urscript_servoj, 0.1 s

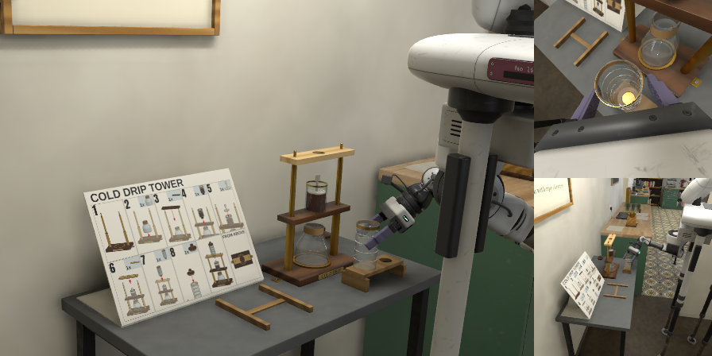R joints 105 61 -90 128 -81 72 -43, 608 -80 124, 35 66 -67, 89 -46 0, 80. Torso joints 631. Base. Camera -624 1026 679, 81 -53 -24, -53 -84 5
servoj([1.8301, 1.0601, -1.5633, 2.2403, -1.4189, 1.2500, -0.7517])
rq_move(69)
set_torso([0.631])
set_base([0.000, 0.000, 0.0000])

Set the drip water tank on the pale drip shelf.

servoj([1.8248, 1.0523, -1.5807, 2.2425, -1.4409, 1.2375, -0.7458])
set_base([0.000, 0.000, 0.0002])
